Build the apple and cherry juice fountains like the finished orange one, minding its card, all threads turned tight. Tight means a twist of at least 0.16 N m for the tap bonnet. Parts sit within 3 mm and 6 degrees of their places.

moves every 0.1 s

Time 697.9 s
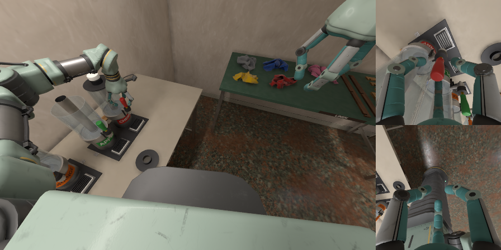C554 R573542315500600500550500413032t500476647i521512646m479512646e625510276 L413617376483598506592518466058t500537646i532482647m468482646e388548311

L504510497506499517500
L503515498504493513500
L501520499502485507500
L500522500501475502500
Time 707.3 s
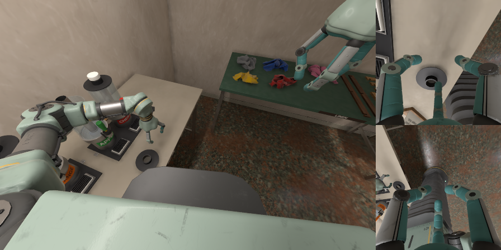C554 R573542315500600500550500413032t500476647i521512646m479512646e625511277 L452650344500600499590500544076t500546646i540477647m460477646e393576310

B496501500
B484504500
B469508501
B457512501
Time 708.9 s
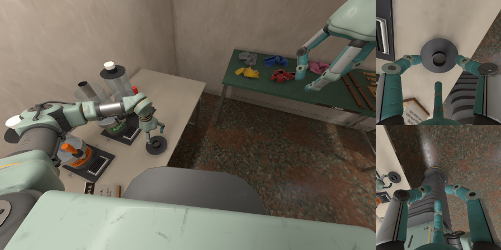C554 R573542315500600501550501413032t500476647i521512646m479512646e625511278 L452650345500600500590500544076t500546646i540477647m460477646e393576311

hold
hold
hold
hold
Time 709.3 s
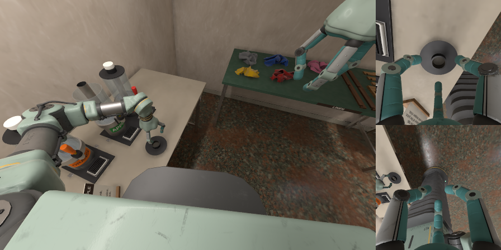C554 R572543315500600500550500413032t500476647i521512646m479512646e624511276 L452650344500600499590501543076t500546646i540477647m460477646e393576309

R499498495 L500509490
L501522485501500500500
L501536485
L501542490501499500500
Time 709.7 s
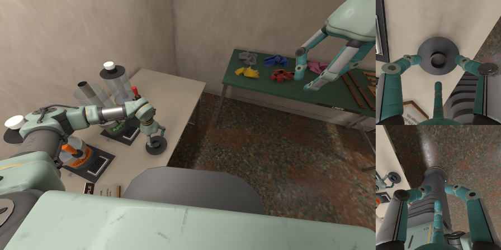C554 R573542315500600500550500413032t500476647i521512646m479512646e625511277 L452655342500600499590500543076t500546646i540477647m460477646e393580309

L500539495
L500531497
L500518499
L500508499
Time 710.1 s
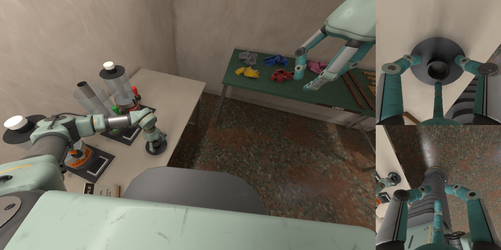C554 R573543315500600500550500413032t500476647i521512646m479512646e625511276 L453668340500600500590500544076t500546646i540477647m460477646e395586306

hold
hold
hold
hold
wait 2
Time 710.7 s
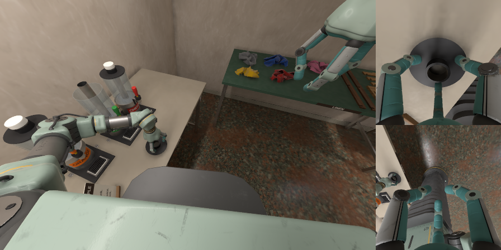C554 R573543315500600500550500413032t500476647i521512646m479512646e625511277 L453669340500600500590500544076t500546646i540477647m460477646e395587306

L500490499
L500481499
L500468499
L500462499
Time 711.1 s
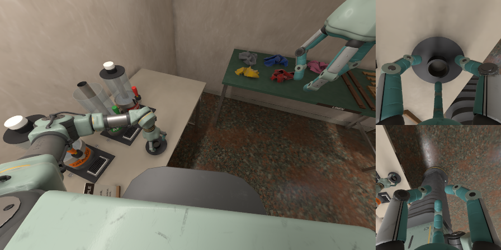C554 R573543315500600500550500413032t500476647i521512646m479512646e625511277 L453664340500600500590500544076t500546646i540477647m460477646e394584307

L500459499
L499463499
L499475498
L500487499
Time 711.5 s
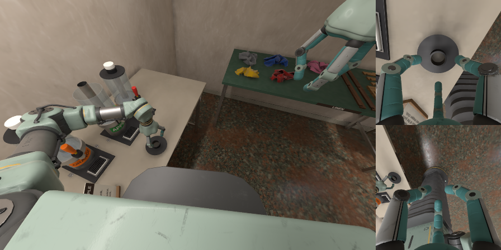C554 R573543315500600500550500413032t500476647i521512646m479512646e625511277 L453652340500600500590500544076t500546646i540477647m460477646e391577308

L500495499
hold
hold
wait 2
L499511497
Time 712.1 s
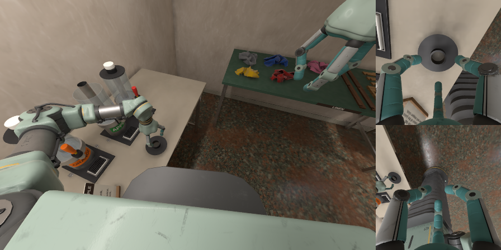C554 R573543315500600500550500413032t500476647i521512646m479512646e625511277 L453651340500600500590500544076t500546646i540477647m460477646e391577308

L498524495
L498536494
L499539496
L500535498
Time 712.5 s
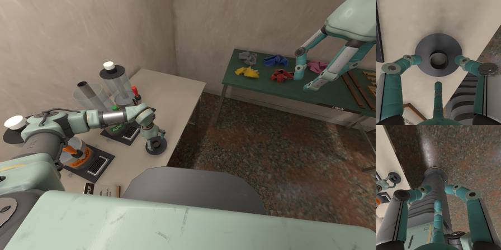C554 R573543315500600500550500413032t500476647i521512646m479512646e625511277 L452659339500600500590500544076t500546646i540477647m460477646e393582307

L500528499
L500517499
hold
hold
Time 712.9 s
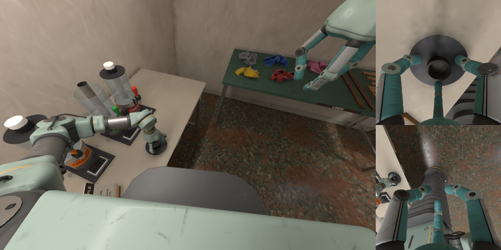C554 R573543315500600500550500413032t500476647i521512646m479512646e625511277 L452669339500600500590500544076t500546646i540477647m460477646e394586306

hold
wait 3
Lt500495500i496502500m504503500
hold
Li496502500m504502500
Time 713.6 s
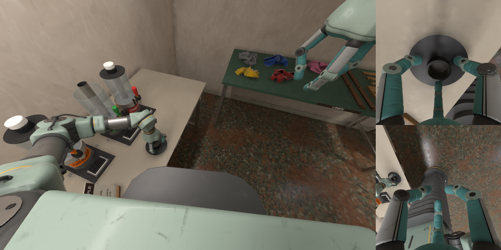C554 R573543315500600500550500413032t500476647i521512646m479512646e625511277 L452669339500600500590500544070t500542646i537478647m463479647e394586306

Lt500496500i496503500m504502500
Lt500496500i496503500m504502500
Lt500496500i496503500m504502500
Lt500496500i495502500m504502500
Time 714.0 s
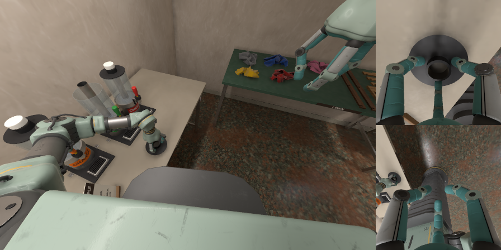C554 R573543315500600500550500413032t500476647i521512646m479512646e625511277 L452669339500600500590500544061t500538646i534481647m467481647e394586306

Lt500496500i495502500m504502500
Lt500496500i495502500m504503500
Lt500496500i496503500m504503500
Lt500496500i496503500m504502500
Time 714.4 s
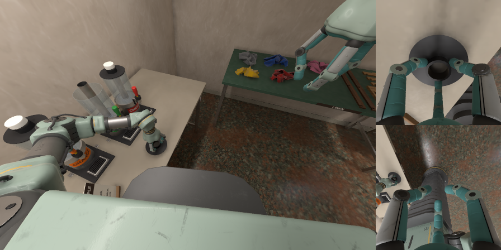C554 R573543315500600500550500413032t500476647i521512646m479512646e625511277 L452669339500600500590500544050t500533646i528484647m472484647e394586306

Lt500501500i500501500m504502500
Lt500498500i496503499m504502499
Lt500491497i488507495m511506496
Lt500484495i480511491m518510492
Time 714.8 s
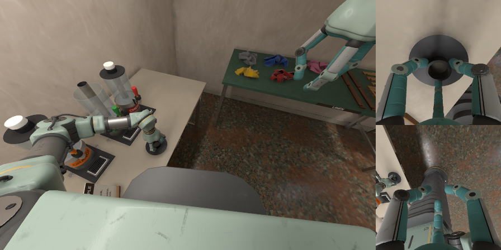C554 R573543315500600500550500413032t500476647i521512646m479512646e625511277 L452669339500600500590500544047t500532646i527485647m474485647e394586306

Lt500483494i478512490m520512491
L500493499i479512491
L500483499
L499468499i480512491
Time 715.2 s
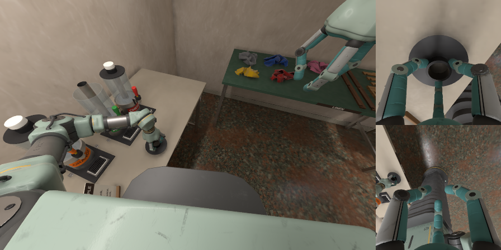C554 R573543315500600500550500413032t500476647i521512646m479512646e625511277 L452666339500600500590500544045t500531646i526485646m474486646e394586306

L499454499m520511491
L498441500
L498433500
L497428500
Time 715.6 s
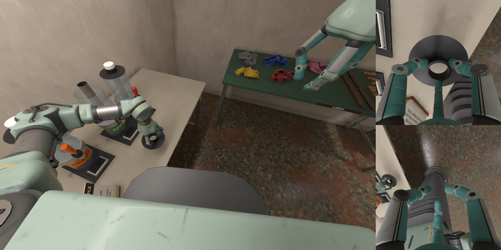C554 R573543315500600500550500413032t500476647i521512646m479512646e625511277 L452647339500600501590500544045t500531646i526485646m474486646e390576308

L496427501
L495427501
L494427502
L492428503
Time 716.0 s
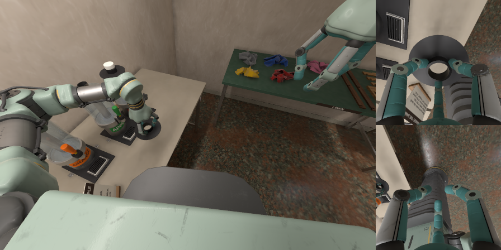C554 R573543315500600500550500413032t500476647i521512646m479512646e625511277 L450625340500600501590500544045t500531646i526485646m474486646e387562309

L489428504
L486429505
L483430507
L476433510
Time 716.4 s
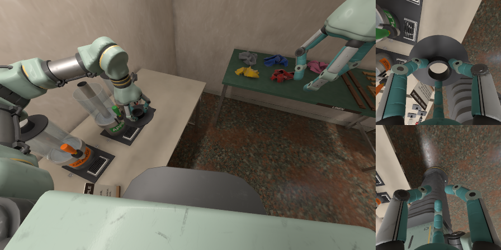C554 R573543315500600500550500413032t500476647i521512646m479512646e625511277 L445598343500600500590500544045t500531646i526485646m474486646e384548308

L469438514500501500500
L459447518
L449459522
L443468525
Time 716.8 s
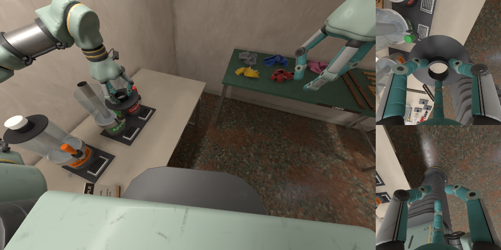C554 R573543315500600500550500413032t500476647i521512646m479512646e625511277 L431581349501600500590500544045t500531646i526485646m474486646e380537303

L439474527
L439475528
R500499499 L438475528
L439475528i481513491
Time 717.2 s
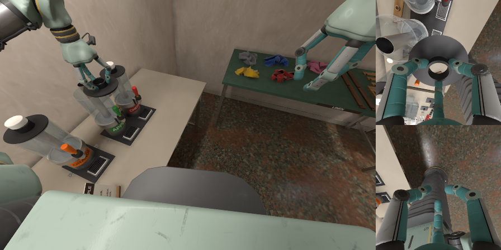C554 R573543315500600500550500413032t500476647i521512646m479512646e625511277 L413574358501600500590499544045t500531646i526485646m474486646e378531298

L439476528
L440482527
L441493527
L450508522500500501500
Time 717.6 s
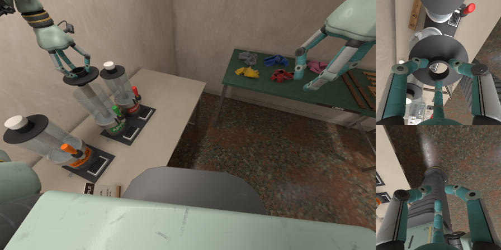C554 R573543315500600500550500413032t500476647i521512646m479512646e625511277 L389568369501600500590499544045t500531646i526485646m474485646e381526300

L465522515
L482526508
L493518502
hold
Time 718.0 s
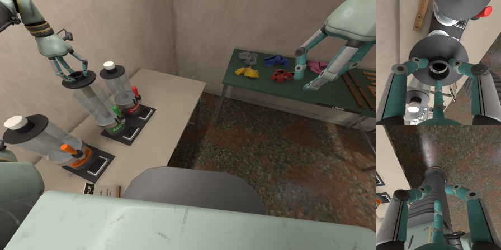C554 R573543315500600500550500413032t500476647i521512646m479512646e625511276 L382576372501600499590500544045t500531646i526485646m474485646e383529302

L501500498
hold
hold
hold
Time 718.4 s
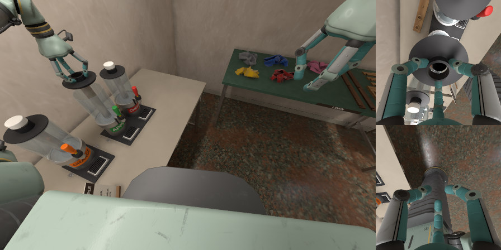C554 R573543315500600500550500413032t500476647i521512646m479512646e625511277 L382576372500600500590500544045t500531646i526485646m474485646e382530302

hold
hold
hold
L502498497
hold
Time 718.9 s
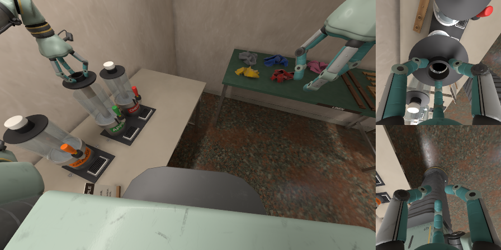C554 R573543315500600500550500413032t500476647i521512646m479512646e625511277 L382576372500600500590500544045t500531646i526485646m474485646e382530302

hold
hold
L502500492505500498500i481512492m519512492
L502502486509500497500
L501506485510500497500
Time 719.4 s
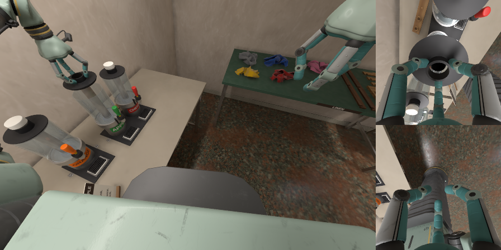C554 R572543315500600500550500413032t500476647i521512646m479512646e625511276 L382577371502600504590497544045t500531646i526485646m474486646e378531298

L500507489507500498500
L500508495505500498500
L501506498504500498500
L502503500
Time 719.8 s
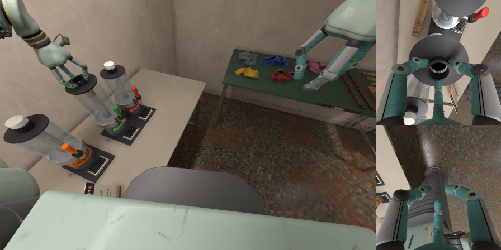C554 R573542315500600500550500413032t500476647i521512646m479512646e625511277 L383580369504599512590491543045t500531646i526485646m474486646e373535293

L502501501
L502499501
L502498501
L502499501497500501500
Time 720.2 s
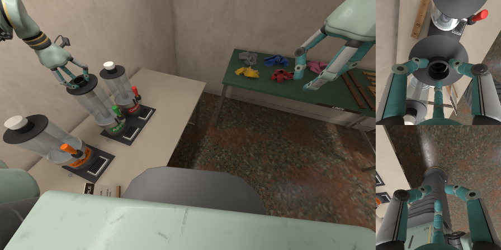C554 R573543315500600500550500413032t500476647i521512646m479512646e625511277 L383581369505599513590490543045t500531646i526485646m474486646e373536293

L502500501493500503500
L502501501490500504500
L502501501490500504500
L502500500493500503500
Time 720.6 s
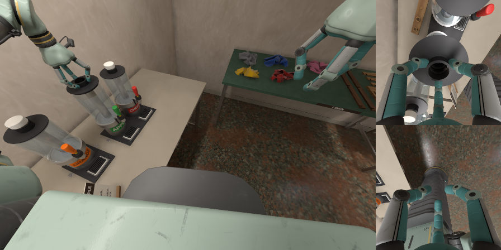C554 R573543315500600500550500413032t500476647i521512646m479512646e625511277 L383582370502600503590497544045t500531646i526485646m474486646e378534298

hold
hold
hold
hold
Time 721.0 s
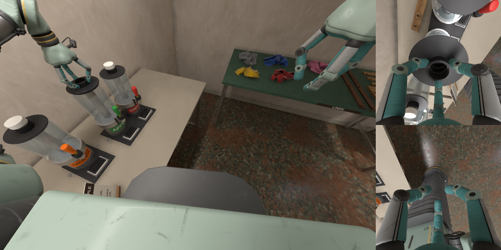C554 R573543315500600500550500413032t500476647i521512646m479512646e625511277 L383582370500600500590500544045t500531646i526485646m474486646e379533300

hold
L501504498501500499500
L501510498502500498500
L501514497504500498500
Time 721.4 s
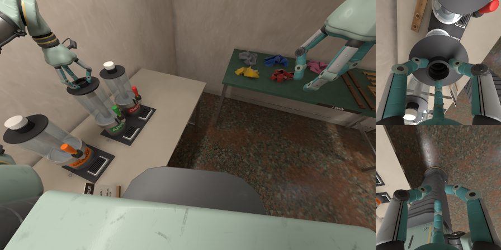C554 R573543315500600500550500413032t500476647i521512646m479512646e625511277 L383583370501600501590499544045t500531646i526485646m474486646e378534299

L501514497506500497500
L501511497
L500509497
L500505497
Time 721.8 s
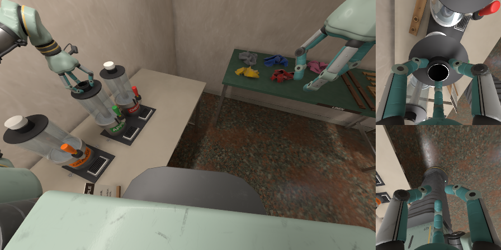C554 R573543315500600500550500413032t500476647i521512646m479512646e625511277 L383588370503600506590494543045t500531646i526485646m474486646e375538296

L500503496501500500500
L500501495
Lt500483494m517512492
L500501496498500501500
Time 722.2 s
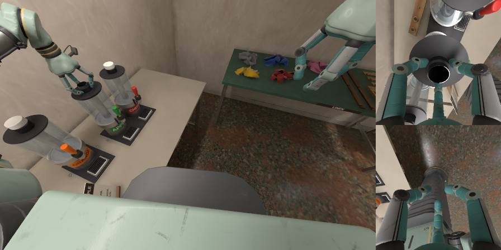C554 R573543315500600500550500413032t500476647i521512646m479512646e625511277 L383589369504600507590494543045t500531646i527485647m475486646e374538295

L500502498496500502500
L501503500495500502500
L502503502495500503500
L502503501496500502500
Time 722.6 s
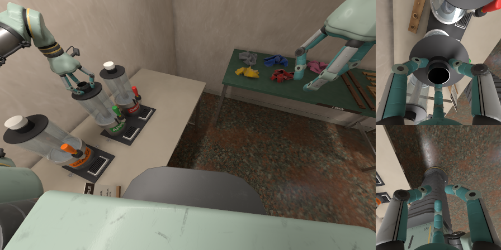C554 R573543315500600500550500413032t500476647i521512646m479512646e625511277 L383589370502600502590497544045t500531646i527485647m475486646e376538298

hold
Li479512491
hold
hold
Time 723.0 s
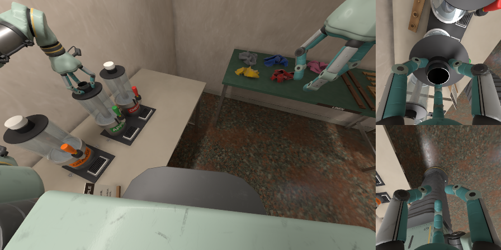C554 R573543315500600500550500413032t500476647i521512646m479512646e625511277 L383590370502600500590498544045t500530646i527485647m475485646e378537299

hold
L498500498498500497500
L496497499497500493500
L495497500497500493500
L496497500
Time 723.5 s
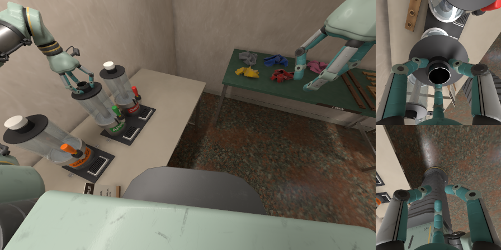C554 R573543315500600500550500413032t500476647i521512646m479512646e625511277 L382589370508600498590494544045t500531646i526485647m474486646e379537301

L499499499500500501500
L502501498502500504500
L504502497502500506500
L505502497502500506500
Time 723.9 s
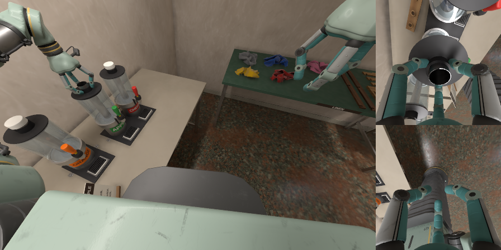C554 R573543315500600500550500413032t500476647i521512646m479512646e625511277 L382590370505600499590496544045t500531646i526485646m474486646e378537300

L504501498
hold
hold
hold
Lt500491497i490506496m510506496
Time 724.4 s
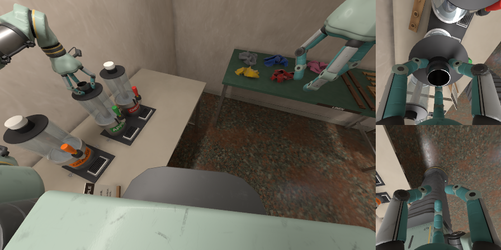C554 R573543315500600500550500413032t500476647i521512646m479512646e625511277 L382590370501600500590499544046t500532646i526484647m473485646e378537300

L501498498t500499500i500500501m501500500
L501497498t500502500i501499500m499499500
L501496498t500503500i502499500m498499500
L501489498500500501500t500503500i503499500m497499500
L501479498500499501500t500507500i508496500m493496500
L501463498500495501500t500510500i511494500m490494500
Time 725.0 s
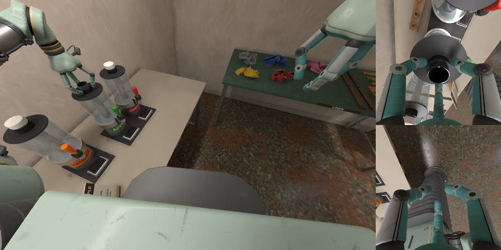C554 R573543315500600500550500413032t500476647i521512646m479512646e625511277 L382588370501600499590500544055t500536646i530483647m469483647e378536299

L500450498499489500500m492494500
L497440496499481500500t500505500
L490440491499475500500i502499500
L475458480499470500500
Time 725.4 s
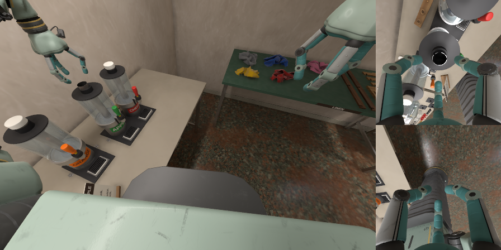C554 R573543315500600500550500413032t500476647i521512646m479512646e625511277 L381570369501600499580500560073t500544646i539478647m462478647e381526300

L459482470499467500500
L448504463499464500500
L444516461499462499500e474520473
L444522461499459499500
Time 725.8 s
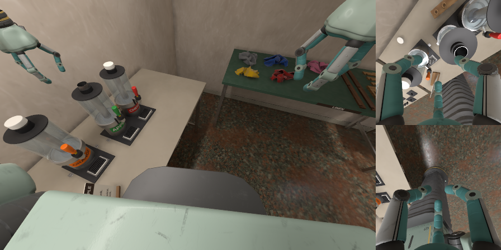C554 R573543315500600500550500413032t500476647i521512646m479512646e625511277 L366568359502600498550500587074t500545646i539478647m462478647e374527292

L446524461499457499500
L447523462499455499500
L448522462499454499500
L448522462499453499500
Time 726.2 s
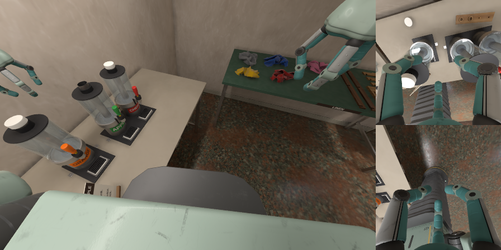C554 R573542315500600500550500413032t500476647i521512646m479512646e625510277 L347576346505600499499501600074t500545646i539478647m462478647e367534282

L448523461499452499500
L449523460499451499500
L452523459499451499500
L456523456500451499500
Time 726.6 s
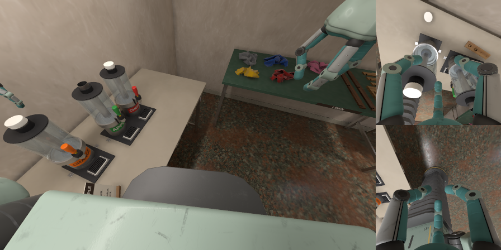C554 R573542316500600500550500413032t500476647i521512646m479512646e625511277 L329584334507600501445503584074t500545646i539478647m462478647e363540275

L461523452500451499500
L465523447500451499500
L470522443500452499500
L476522439501452499500
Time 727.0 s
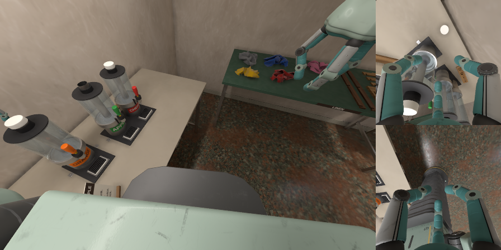C554 R573542316500600500550500413032t500476647i521512646m479512646e625511277 L318592319507600504411504546074t500545646i539478647m462478647e359546261

L480522437501452499500
L483523436501453500500
L484523436501454500500e500523443
L485523435501457500500e503525447
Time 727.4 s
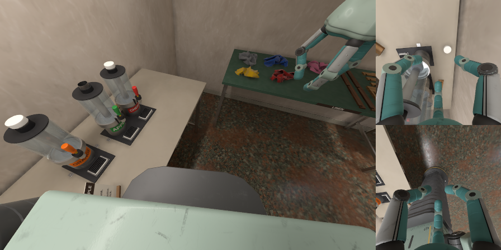C554 R573542316500600500550500413032t500476647i521512646m479512646e625511277 L309601296503600509401504486074t500545646i539478647m462478647e357553241

L486523436501459499500
L486524436501462499500
L485524436501464500500
L485523435501467500500
